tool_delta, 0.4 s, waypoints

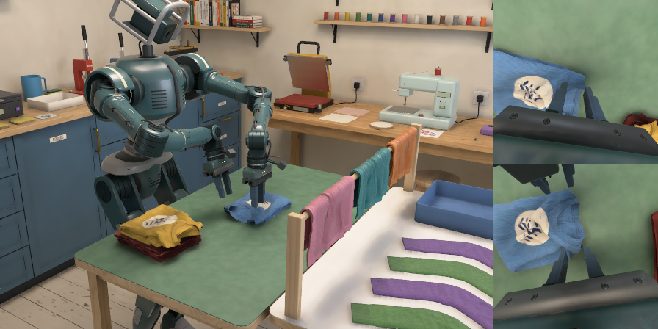R -71 670 1613, 25 95 -19, -55 -3 -84, 31. L 39 673 1547, 2 100 -5, -54 -3 -84, 32. Base. Camera 1534, 0 33 94, 100 0 0

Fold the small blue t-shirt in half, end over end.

R498513531511500501499 L499515532511500500500 B500500500
